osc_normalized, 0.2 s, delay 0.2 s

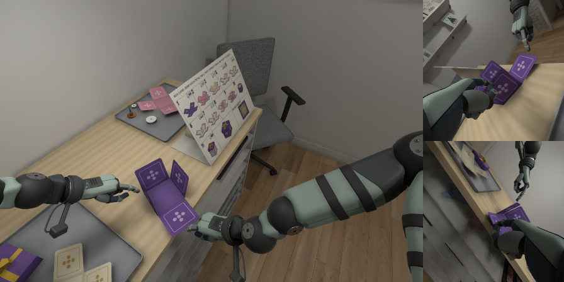R 330 46 28, 11 10 -99, 34 93 13, 0, tips 28 66 79, 25 92 102, 5 34 54, -8 31 49. L 373 302 91, 10 -10 -99, -70 70 -14, 0, tips 28 -65 79, 24 -92 102, 5 -33 54, -8 -31 50. Base. Camera 133 12 610, 69 8 -72, 12 -99 0

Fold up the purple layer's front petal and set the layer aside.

[0.005, -0.005, -0.002, 0.000, 0.000, 0.000, 1.00, 0.000, 0.000, 0.000, 0.000, 0.000, 0.000, 0.000, 0.000, 0.000, 0.000, 0.000, 0.000, 0.133, -0.140, 0.039, 0.075, 0.077, 0.038, 1.00, 0.000, 0.000, 0.000, 0.000, 0.000, 0.000, 0.000, 0.000, 0.000, 0.000, 0.000, 0.000, 0.000, 0.000, 0.000]
